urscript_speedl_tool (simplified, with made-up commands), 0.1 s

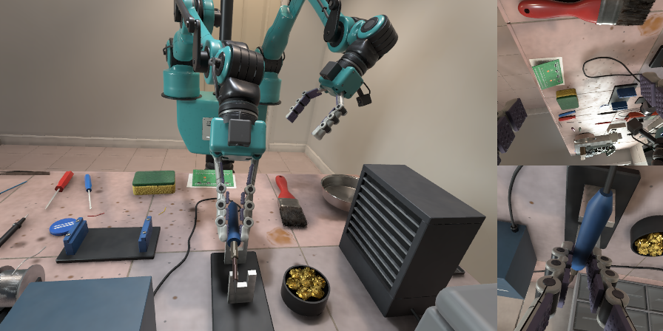R 1 250 314, 4 81 -59, 100 1 8, 15. L 138 172 599, -55 81 -19, 32 0 -95, 116. Camera 1109, 4 42 91, 100 -9 0

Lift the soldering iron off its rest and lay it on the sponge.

right: speedl(in_tool([0.123, -0.146, -0.114, 0.46, 0.05, 0.59]), a=5)
right: rq_move(255)
left: speedl(in_tool([0.000, 0.000, 0.000, 0.00, 0.00, 0.00]), a=5)
left: rq_move(0)
